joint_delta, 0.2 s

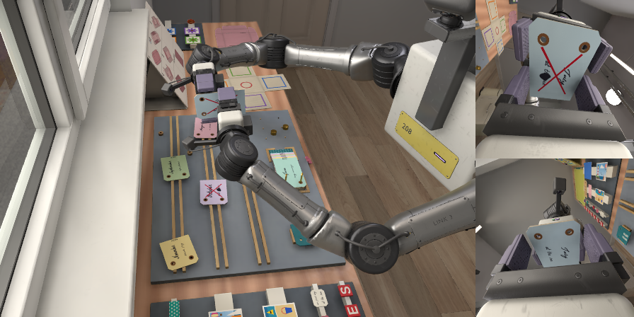R joints 68 56 -56 92 -34 49 32, 591 -230 315, 26 96 -9, -10 -7 -99, 88. L joints 68 -2 -52 68 131 -53 -150, 552 -199 317, -26 -96 9, 11 7 99, 75. Torso joints 296. Base. Camera 862 577 894, -30 -68 -66, -92 38 3

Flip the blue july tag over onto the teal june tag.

R501498499500498498502500 L500500500500500500500494 B500500500
